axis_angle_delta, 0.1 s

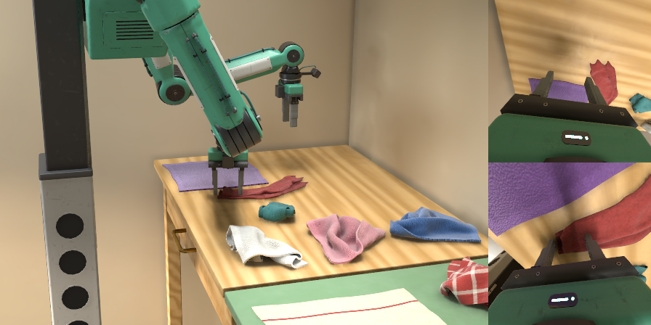R 325 132 160, -1 -1 -100, 97 -24 -1, 60. L 573 323 303, 0 0 -100, 0 -100 0, 64. Base. Camera -136 -1748 846, 25 92 -30, 97 -26 0

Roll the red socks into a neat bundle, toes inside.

right position: 0.0 0.0 -0.3
left position: 0.0 0.0 0.0
base: 0.0 0.0 0.0
